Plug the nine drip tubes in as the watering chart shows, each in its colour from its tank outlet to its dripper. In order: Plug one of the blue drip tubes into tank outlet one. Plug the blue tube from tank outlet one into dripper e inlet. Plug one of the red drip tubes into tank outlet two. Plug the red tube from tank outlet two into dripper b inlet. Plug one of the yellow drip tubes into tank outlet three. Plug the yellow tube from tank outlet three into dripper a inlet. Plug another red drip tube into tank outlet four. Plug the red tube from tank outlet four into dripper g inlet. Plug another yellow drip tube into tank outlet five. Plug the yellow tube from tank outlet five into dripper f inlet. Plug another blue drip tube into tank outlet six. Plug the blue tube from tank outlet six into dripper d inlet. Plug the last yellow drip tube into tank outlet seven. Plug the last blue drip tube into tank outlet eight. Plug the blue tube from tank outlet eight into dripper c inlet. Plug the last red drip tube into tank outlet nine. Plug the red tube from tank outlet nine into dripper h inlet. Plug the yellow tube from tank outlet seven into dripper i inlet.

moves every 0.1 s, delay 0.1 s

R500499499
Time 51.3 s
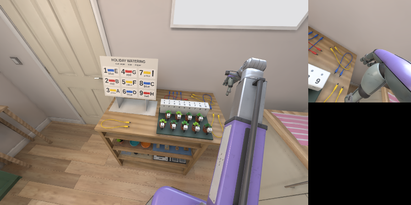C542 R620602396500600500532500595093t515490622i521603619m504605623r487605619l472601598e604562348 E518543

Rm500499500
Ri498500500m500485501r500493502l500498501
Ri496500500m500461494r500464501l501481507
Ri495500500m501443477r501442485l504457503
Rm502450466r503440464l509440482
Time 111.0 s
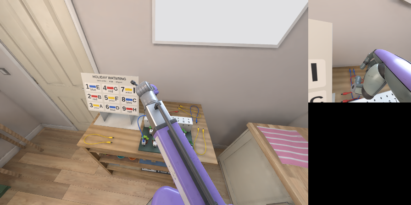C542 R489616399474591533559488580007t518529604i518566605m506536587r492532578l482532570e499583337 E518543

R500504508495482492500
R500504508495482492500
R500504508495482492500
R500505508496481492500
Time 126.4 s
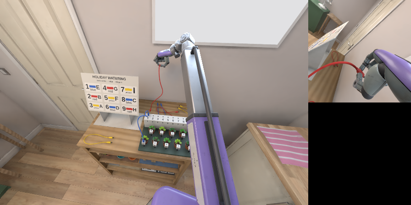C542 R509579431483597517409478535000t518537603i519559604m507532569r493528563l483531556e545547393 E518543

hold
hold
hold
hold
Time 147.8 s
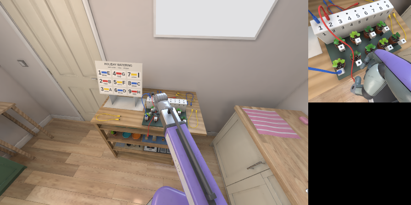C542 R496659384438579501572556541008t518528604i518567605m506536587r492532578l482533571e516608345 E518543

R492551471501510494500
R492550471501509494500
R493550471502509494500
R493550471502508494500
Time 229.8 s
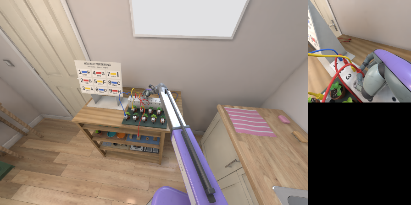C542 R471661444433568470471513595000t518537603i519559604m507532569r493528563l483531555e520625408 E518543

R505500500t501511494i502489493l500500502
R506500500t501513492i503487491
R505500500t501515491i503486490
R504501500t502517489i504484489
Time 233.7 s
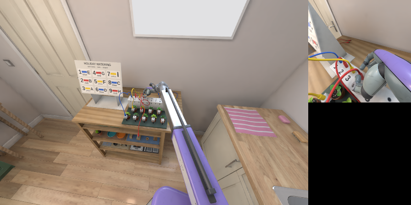C542 R473657445433568470471513595001t519532603i518563604m507533578r492529572l482531563e521622409 E518543

R500498498t499501500i499500500m499503508r499502506l500501507
Rt500503499i501496498m500502504r500501503l500501505
R499498498t500501501i500499500m500501502r500501501
R500499498t500504501i501496500
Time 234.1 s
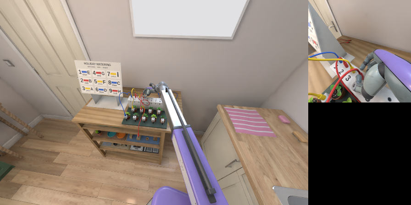C542 R473657445433568470471513595000t518534603i519561604m506536586r491531578l482532570e521622409 E518543

Ri500497500
Rt499504500l500500501
Rt500502498i500496498
Rt501510493i502489493m500499497r500499496l501500498
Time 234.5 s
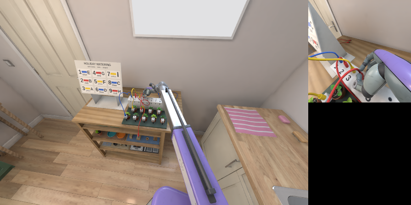C542 R473657445433568470471513595000t518537604i519558604m506536587r491532578l482532570e521622408 E518543

Rt500500501i500499500m500500501r500499500l500500501
Rt500502499i500497499m500499500r500499499l501500500
R500500499t500505498i501494497m500499496r500499496l501500497
R500504499m500498496r500499496l502499496
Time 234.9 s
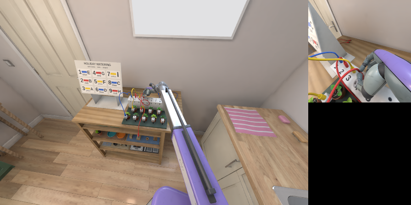C542 R473657445433568470471513595000t518538603i519556603m506536586r491531578l482532569e521622408 E518543

R501506499t500504498i501495497m500498496r500499496l502499496
R501508499t500503499i501497498m500498496r500499496l501499496
R501509499t500502500i501498499m500499496r500499496
R501510500r500499496
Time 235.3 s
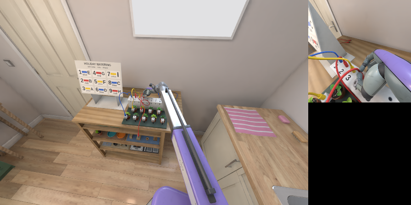C542 R473658445433568470471513595000t519538603i520556603m507534581r492530573l483531564e521623409 E518543

R502510500t499501500i500498500r500500498l500501501
R502511500i499499501m500501501r500501500l500501502
R501512500m500501502r500501501l500501503
Rm500501503r500501501l500500503
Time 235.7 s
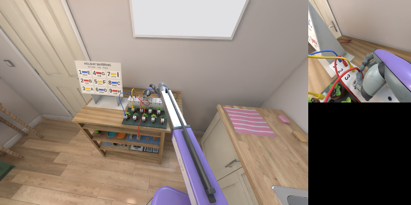C542 R473659446432568471471512595000t519538603i520555601m506534579r492530572l483531563e521624410 E518543

Rt499502500i500498501
Rt498503500i500497501m500500499r500500498l501500500
Rt498503499m500499497r500499496l501500498
Rm500499496l501500497
R500512499m500499496r500499496
R500514499r500500496l501500499
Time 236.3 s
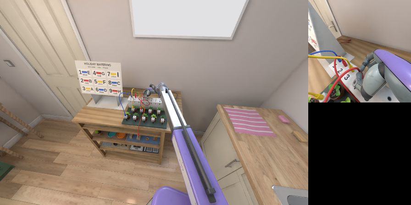C542 R473659446432568471471512595000t520538603i520555601m507533578r492530570l483531562e521624410 E518543

hold
hold
hold
R500504498t498502500i500498501m500500501r499500500l500500501
R501498498t498498502i499503503m500501503r499500503l500501505
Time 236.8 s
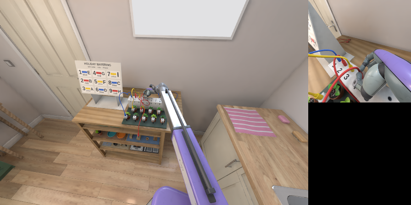C542 R473660446433568471471513595000t520538603i520556601m507533576r492530568l483531561e521625410 E518543

R500494499t498493501i498508503m500503506r499502505
R502492499t498492500i498510503m500502506r499502505
R511491501m500502505r500501503l500501502
R522490504r500500502l500501502
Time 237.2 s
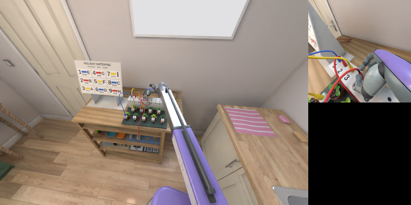C542 R474658445433568470471513595003t517531604i518564604m507535582r491531574l482532565e523622409 E518543

R529481507m500501503r500500502l500501502
R530469506r500500502l500501502
R525455501500501500500r500500502l500500502
R518448494499503499500t501498500i500502500m499500502
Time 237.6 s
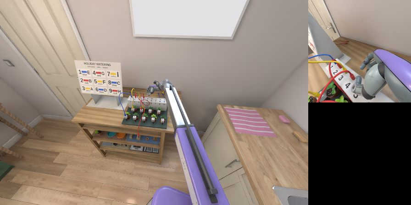C542 R484650448433568470472513595006t517530604i518566605m507536585r491531577l482533568e532613411 E518543

R509455480497509497500l500500503
R501471466496515495500t500499500m500500501l500500502
R495485457495518494500
R494494456494518494500
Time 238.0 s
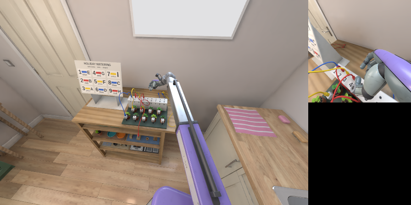C542 R487635441432569476483517597009t518528604i518567605m506536587r491531578l482532570e531601401 E518543

R493499455493519493500
R492500455494519493500
R491503455494519493500
R491506455494518494500
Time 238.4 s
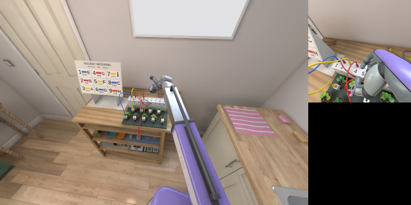C542 R484634425434574487510526596009t517528604i518568605m506536587r491531578l482532570e522597379 E518543

R492511456493518493500
R492517456493519493500
R492523456493519493500
R491529455494519493500
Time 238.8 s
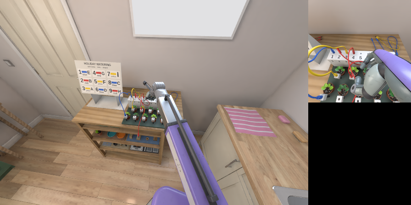C542 R481640406439579499540532586009t517528604i518568605m506536587r491531578l482532570e509598355 E518543

R491534456494518493500
R492539457493518494500
R493544460493517494500
R493546462494516494500
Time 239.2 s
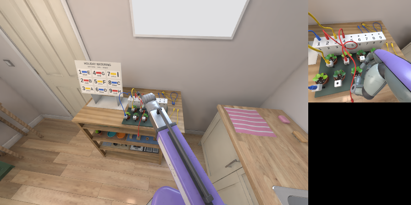C542 R477655389447584507563534570009t517528604i518568605m506536587r491531578l482532570e498609340 E518543

R493547464495516494500
R493548465495516494500
R493548465494515495500
R493548464494515495500
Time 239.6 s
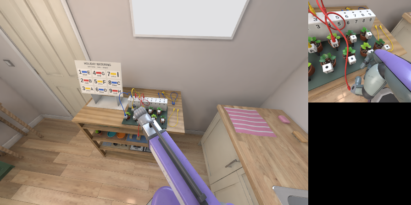C542 R475674375456589512579533552009t517528604i518568605m506536587r491531578l482532570e489623330 E518543

R493547465494515495500
R493547466494515494500
R494540471495513495500
R496529478496510497500
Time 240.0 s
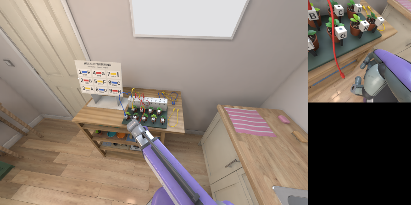C542 R472693362465593513590530532009t517528604i518568605m506536587r491531578l482532570e480637323 E518543

R499516487
R500506495499502499500
hold
hold
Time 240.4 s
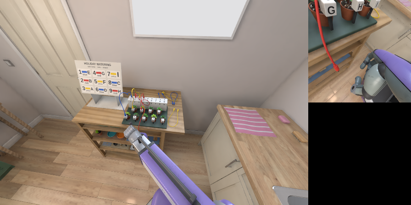C542 R471699357468594513593529525009t517528604i518568605m506536587r491531578l482532570e479641321 E518543

hold
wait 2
R501500501
hold
hold
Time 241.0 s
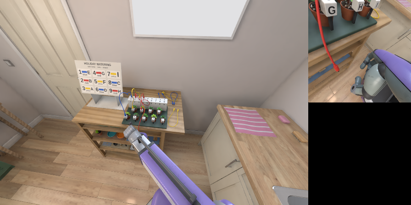C542 R471700358468594513593528525009t517528604i518568605m506536587r491531578l482532570e478641322 E518543

hold
R497508509500500501500
R493516518500500502500
R490521524499500502500
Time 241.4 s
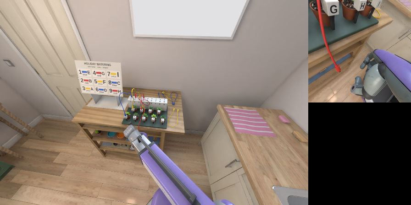C542 R470703361467593513592529525009t517528604i518568605m506536587r491531578l482532570e477643325 E518543

R490519523499501502500
R494512515
R498505506501500501500
hold
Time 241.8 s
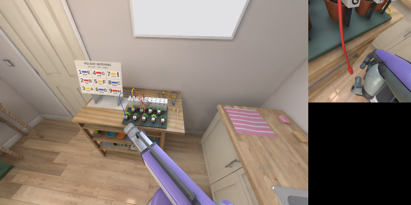C542 R467708367466593512592531523009t517528604i518568605m506536587r491531578l482532570e475648331 E518543

hold
hold
R500499502
R499500505
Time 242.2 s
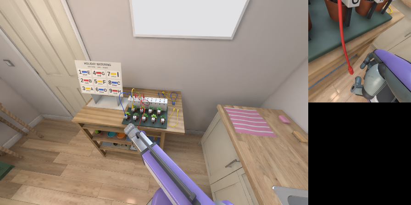C542 R467708368465593513592531524009t517528604i518568605m506536587r491531578l482532570e475648332 E518543

R497503510500501501500
R496505513
R496505512
R497504509
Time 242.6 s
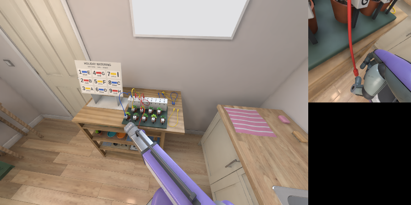C542 R465710372465593513592532523009t517528604i518568605m506536587r491531578l482532570e474649335 E518543

hold
R499500501
hold
Rt500503500i500497500
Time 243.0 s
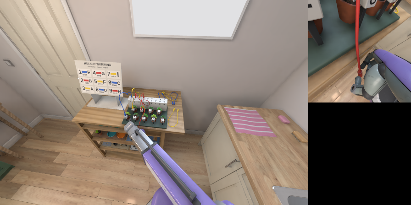C542 R464711373465593513592532523009t517528604i518568605m506536587r491531578l482532570e473650337 E518543

Rt500505501i500496500
R501499500t500504500i500495499
Rt500503500i500495499
Ri501495499
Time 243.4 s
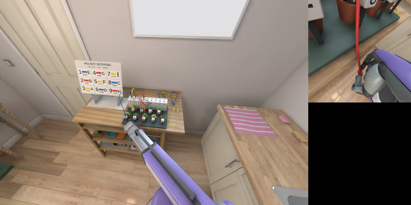C542 R464711373465593513592532523002t517532604i518563605m507536587r491531578l482532570e472650337 E518543

Rt500502500i500496499
Rt500502500i500496499
Rt500500499i500498499
Rt501506496i501493496m500499497r500499497l501500498
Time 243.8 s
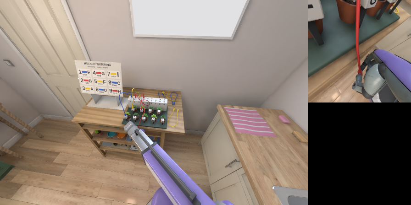C542 R464711373465593513592532523000t517534604i519559604m507536587r491531578l482532570e472650337 E518543

Rt502511493i503489493m500498496r500499496l502499496
R500495495t502513493i503488492m500498496r500499496
R499488487t501513494i501487492m500498496r500499496l502499496
R499480485m500498496r500499496l501499496
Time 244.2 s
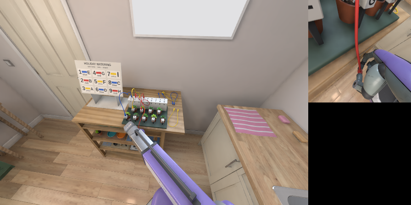C542 R464709371465593513592532523000t518536603i519558603m507534582r492530574l483531565e472649335 E518543

R500473490t502513493m500499496r500499496l501499496
R500466497i503486491m500499496r500499496l501499496
R499459500m500499496r500499496l501500497
R499453504m500499496r500499496
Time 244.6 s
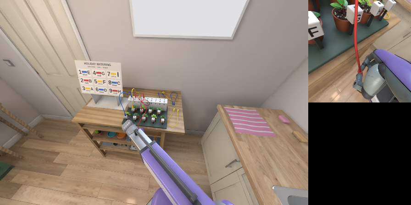C542 R464696369465593513592532523000t518536604i519558604m507533577r492529570l484530560e472638333 E518543

R500449508m500499496r500499496l500501498
R501447514m500499496r500500496
R503446520
R507450521504499500500m500500497r500500497l500500499
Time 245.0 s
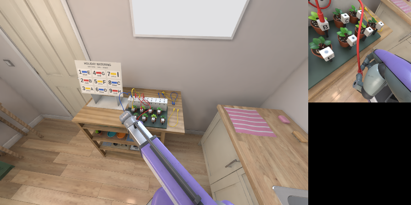C542 R463679373465593513592532523000t518536604i519558604m507532573r492528567l483531558e472626335 E518543

R514457518510499500500
R520468512516499500500
R524479508519500500500
R525486505521500500500m500501499r500501498
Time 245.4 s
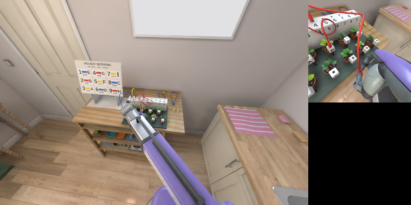C542 R470663380464589529592527530000t518536604i519558604m507532571r492528565l483531556e478613334 E518543

R525488503521499500500
R524490504520499500500
R522495506520500500500
R514503508515500500500
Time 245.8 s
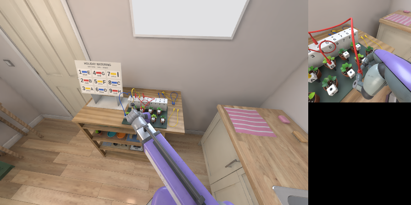C542 R478659383464580549591519536000t518536604i519558604m507533570r492529564l483531556e486616326 E518543

R505512509508500500500
R500513509
R499508505
hold
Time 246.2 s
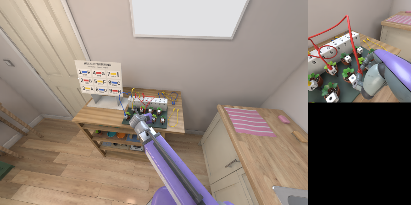C542 R480663387464574557591515538000t518536604i519558604m507533570r492529564l483531556e488623324 E518543

hold
hold
hold
R497506508501499499500
R493512516
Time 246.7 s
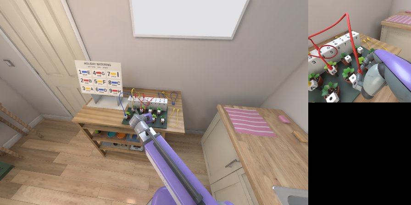C542 R480663387464574557591515538000t518536604i519558604m507533570r492529564l483531556e488624325 E518543

R492513518
R494509514
R498505507
R500504503
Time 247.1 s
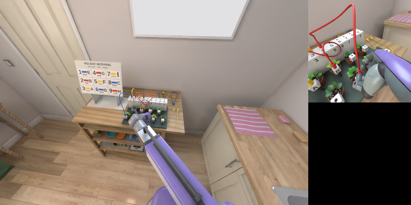C542 R477668393464574557591514539000t518536604i519558604m507533570r492529564l483531556e485628331 E518543

R501504500
R501504499
R501503499
R501502499
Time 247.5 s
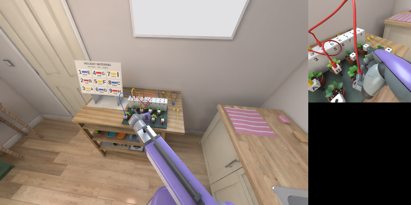C542 R477670394464574557591514539000t518536604i519558604m507533570r492529564l483531556e485629331 E518543

hold
hold
R500501500
hold
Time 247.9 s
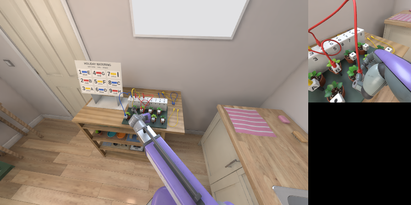C542 R477670394464574557591514539000t519536604i519558604m507533570r492529564l483531556e485629331 E518543

hold
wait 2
R501503500t501520486i504481485m500500501l501500501
R501505500t503524482i506477480
R500507500t503525481
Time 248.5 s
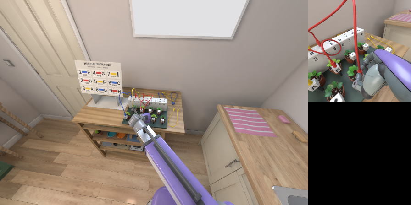C542 R477670394464574557591514539000t519536604i519558603m507533570r492529564l483531556e485630331 E518543

R500508500i506476480
R500508500t502526480
R500509500
R499511500
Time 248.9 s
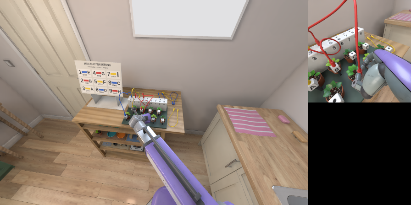C542 R477671394464574557591514539000t521537604i519557603m507532570r492529564l483531556e484631331 E518543

R499512500
hold
Rt500520487i504482487m500500499
R498505501t499508496i501493496m500500499r500500499l500500501
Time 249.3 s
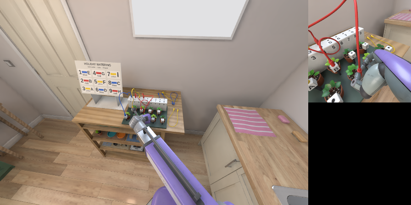C542 R477672394464574557591514539000t523536603i519557602m507532570r492529564l483531556e484632331 E518543

R498500501t499500500i500501500m500500501r500499500l501500500
R499498501t499499500i500501501m500500501r499500500l501500500
R500497501r500501500l501500500
R500494500t499498500i500500501r500501500l499500500
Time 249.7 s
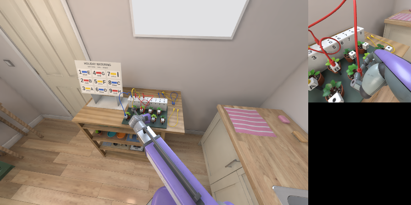C542 R477671394465574557591514539000t523535604i519559602m507532571r492529565l484531556e485630331 E518543

R500489500t499496501i499502501l499500500
R501485499t499496499i499502500r500500499l500500501
R501485499i500502500l501500500
R501490499t499500499m500500503r500500503l501500503
